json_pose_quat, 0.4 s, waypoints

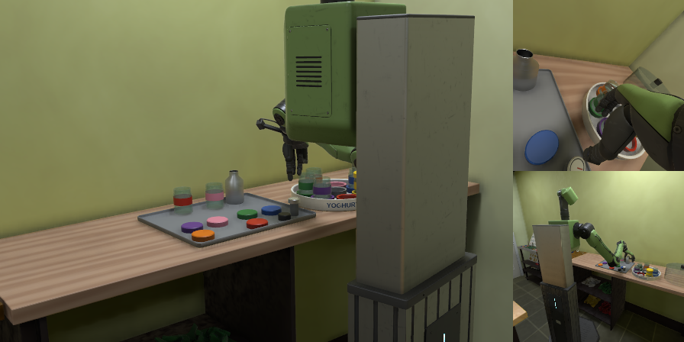R 517 -436 117, -1 0 -100, 45 -89 -1, 68, tips 15 5 124, 24 88 125, 6 88 126, -10 40 66. Base. Camera -599 920 496, 67 -72 -21, -74 -68 -3
{"arm": {"position": [0.517, -0.436, 0.117], "rotation": [0.002, -0.973, -0.231, 0.006], "gripper": 0.068, "thumb": [0.015, 0.005, 0.124], "index": [0.024, 0.088, 0.125], "middle": [0.006, 0.088, 0.126], "ring": [-0.010, 0.040, 0.066]}, "base": [0.000, 0.000, 0.000]}

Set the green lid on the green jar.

{"arm": {"position": [0.560, -0.346, 0.102], "rotation": [0.000, -0.899, -0.438, -0.002], "thumb": [0.015, 0.006, 0.124], "middle": [0.006, 0.088, 0.125]}}
